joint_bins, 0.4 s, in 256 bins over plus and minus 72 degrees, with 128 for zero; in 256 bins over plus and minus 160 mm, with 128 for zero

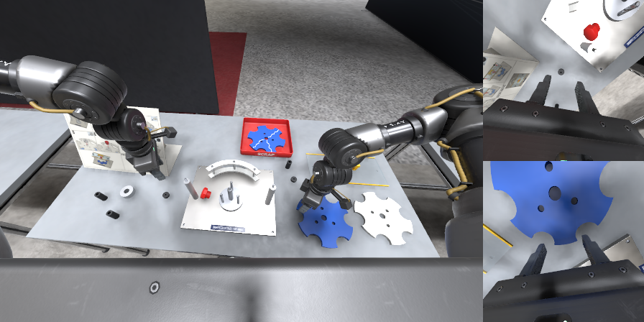R joints 90 36 -117 134 -70 -19 128, 354 -245 57, 1 0 -100, -84 55 0, 70. L joints 114 39 -117 136 -71 2 -67, 410 268 192, 7 3 -100, -93 -35 -8, 48. Torso joints 786. Base. Head 0 54. Camera 123 0 640, 58 0 -81, 0 -100 0

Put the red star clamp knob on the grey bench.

128 128 128 129 128 127 129 161 129 100 129 136 132 120 134 111 127 128 128 128 128 128
